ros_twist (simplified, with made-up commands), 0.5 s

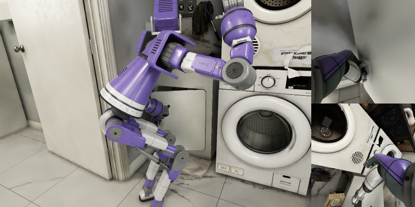R 396 -135 1132, 1 98 -18, 89 -10 -45, 96, tips 15 -12 123, 21 106 124, 4 106 125, -13 107 122. L 186 470 372, 30 35 -89, 75 -66 0, 0, tips 14 -43 123, 22 -48 125, 5 -55 124, -13 -48 122. Camera -234 -1088 1140, 24 91 -34, 96 -27 -7

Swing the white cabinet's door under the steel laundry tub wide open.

right_twist: {linear: {x: 0.000, y: 0.000, z: 0.000}, angular: {x: 0.00, y: 0.00, z: 0.00}}
right_gripper: {position: 0.096}
right_thumb: {thumb_x: 0.000, thumb_y: 0.000, thumb_z: 0.000}
right_index: {index_x: 0.000, index_y: 0.000, index_z: 0.000}
right_middle: {middle_x: 0.000, middle_y: 0.000, middle_z: 0.000}
right_ring: {ring_x: 0.000, ring_y: 0.000, ring_z: 0.000}
left_twist: {linear: {x: -0.002, y: -0.001, z: 0.005}, angular: {x: 0.00, y: 0.00, z: 0.00}}
left_gripper: {position: 0.000}
left_thumb: {thumb_x: -0.006, thumb_y: 0.068, thumb_z: 0.034}
left_index: {index_x: 0.005, index_y: -0.043, index_z: 0.021}
left_middle: {middle_x: 0.002, middle_y: -0.022, middle_z: 0.010}
left_ring: {ring_x: 0.000, ring_y: -0.006, ring_z: 0.000}
